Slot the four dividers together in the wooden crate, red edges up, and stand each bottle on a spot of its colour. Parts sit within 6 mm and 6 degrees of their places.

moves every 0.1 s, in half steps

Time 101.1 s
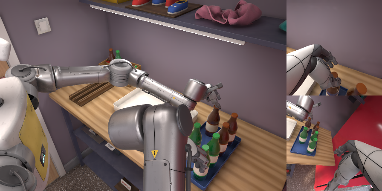C537 R518619330500600500594500535104t509490633i525612635m507613635r489613631e494603241 L585656443562579498493503400040t514477634i525421636m506421635r489456571e470619454

hold
L496520501
L495542503498500501500t500498500i500503500m500502500
L495552503t501495500i500506500m500505500
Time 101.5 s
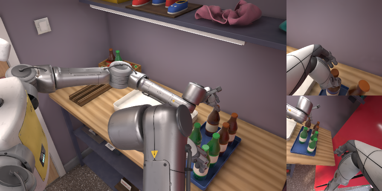C537 R518619330500600500594500535104t509490633i525612635m507613635r489613631e494603241 L585661444561579498493502400038t514476634i525422636m506422635r489456571e469622454

L495544503e500520490
L496528501t501496500i500506500m500505500
Lt501496500i500506500m500505500
Li500506500m500505500
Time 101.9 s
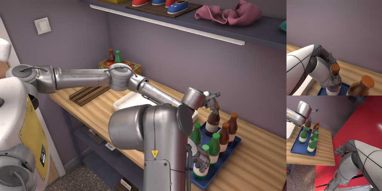C537 R518619330500600500594500535104t509490633i525612635m507613635r489613631e494603241 L585666443561579498493502400025t515471634i525430636m506428636r489456571e469624453

Lt501496500i500506500m500505500
Lt501496500i500506499m500500499
Lt500495499i500503499m500503499
Lt501485496i499507497m500507497r500500497
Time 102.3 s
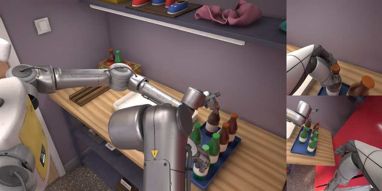C537 R518619330500600500594500535104t509490633i525612635m507613635r489613631e494603241 L585666444561579498493502400022t515469634i526433636m506430635r489456571e469624453

Lt502482495i498509497m500509497
Lt501483495r500500497
Lt501483495i498510497m500510497r500500497
Lt501483495r500500497
Lt501483495i499510497r500500497
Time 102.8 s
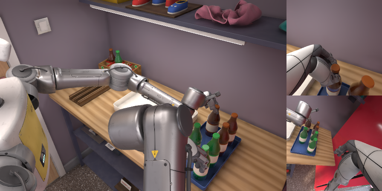C537 R518619330500600500594500535104t509490633i525612635m507613635r489613631e494603241 L585666444561579498493502400020t515468634i525434635m507431635r489456566e469624453

L494496502t501482494r500499497
Lt501482494r500499497
L495496503t501482495i498509497r500499497
Lt501483495r500499497
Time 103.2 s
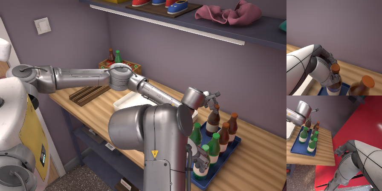C537 R519619330500600500594500535104t509490633i525612635m507613635r489613631e494603241 L584666444561579498493502400020t515468634i526434635m507431636r489455563e469624453

Lt501482495
Lt501482495r500499499
L496488501t502482495r500499499
L496470501t502482495
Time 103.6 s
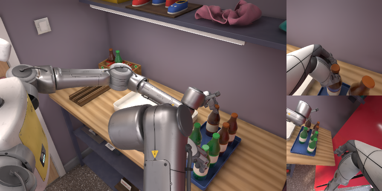C537 R519619330500600500594500535104t509490633i525612635m507613635r489613631e494603241 L584666444561579497493502400020t515469634i526434635m507431636r489454561e469624453

L496446501t502481494m499510496
L496426501t502478493i498511496m499511495
L489406505t502476492i498512496m499512495e504452509
L480392514500498500500t503475491m500513495e498444518
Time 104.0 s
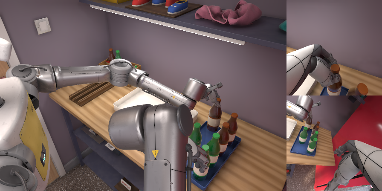C537 R519619330500600500594500535104t509490633i525612635m507613635r489613631e494603241 L584653444561579497493502400020t515469634i525434635m506431635r489454560e469618455

L464394532500496500500t502475491e490446536
L446414552498492501500t502475491i498512496e476460553
L431438569498490501500t502475491m499513494e466474567
L421464579500488500500t502476492e452492574
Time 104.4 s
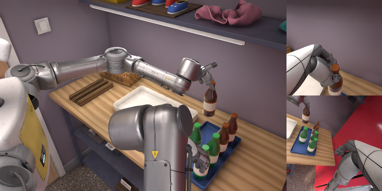C537 R519619330500600500594500535104t509490633i525612635m507613635r489613631e494603241 L575636453561579500498502400019t516468634i525434635m507431636r489454560e464609467

L414484583500488500500t502476492e446502576
L412492584498486501500t502475491e445502572
L412498584499486503500t502475492e440500568
L412498584499486503500t502475492e439502563
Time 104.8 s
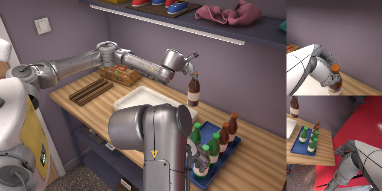C537 R518620330500600500594500535104t509490633i525612635m507613635r489613631e494603241 L558634470561579506507502400019t516468634i525434635m506431635r489454560e451609483

L413494586500486500500t502475492e431502562
L412500587498486501500t502475491e429500559
L413498586499486503500t502475491e431494552
L412500584499486503500t502475491e429496549
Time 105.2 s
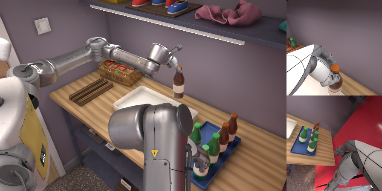C537 R518619330500600500594500535104t509490633i525612635m507613635r489613631e494603241 L543634486560579510515501401019t515468634i525434635m506431635r489454560e436608496

L414496583500486500500t502475491e424498545
L414496583500488500500t502475491e425494542
L414494583501488502500t502475491e424488538
L413498582499486503500t502475491e425490532
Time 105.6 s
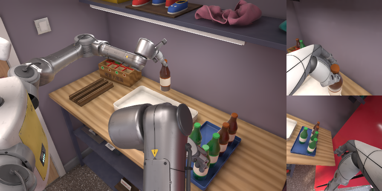C537 R518619330500600500594500535104t509490633i525612635m507613635r489613631e494603241 L524634505558580516525502403019t515468634i525434635m506431635r489454560e419607505

L415496580498486501500t502475491e423488529
L416496582500486500500t502475492e420486525
L416494582500486500500t502475491e421482520
L415494580501486502500t502475491e425480515
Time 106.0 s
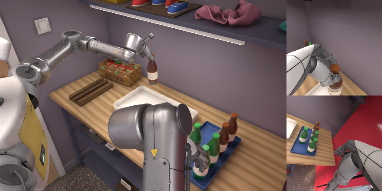C537 R518619330500600500594500535104t509490633i525612635m507613635r489613631e493603241 L507634523556580522534501406019t515468634i525434635m506431635r489454560e402604510

L415494580501486502500t502475491e423474512
L415494580501486502500t502475491
L415494580500488500500t502475491
L415494580498488501500t501475491
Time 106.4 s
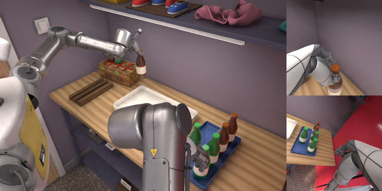C537 R518619330500600500594500535104t509490633i525612635m507613635r489613631e494603241 L489635540553580527543502410019t515468634i525434635m506431635r489454560e385598512

L415494580500486500500t501475491
L413494579501486502500t501475491
L415494578501486502500t501475491
L414492576500486500500t501475491
